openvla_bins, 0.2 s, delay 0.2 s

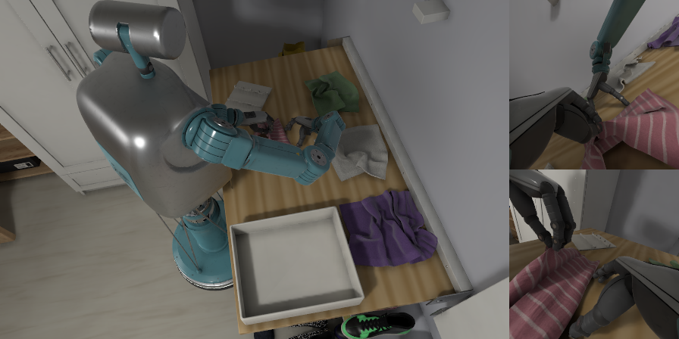R 155 -130 1397, -39 60 70, -32 -80 51, 91, tips 15 -6 124, 21 100 126, 4 100 125. L 49 -149 1344, 44 42 79, -84 50 20, 0, tips 15 -44 122, 20 -58 124, 4 -55 124. Base. Camera 1915, -11 -54 -84

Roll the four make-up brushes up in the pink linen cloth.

128 128 128 128 128 128 241 128 128 128 128 128 128 128 128 128 131 125 126 130 131 126 0 128 128 128 128 128 128 128 128 128 128 128 128
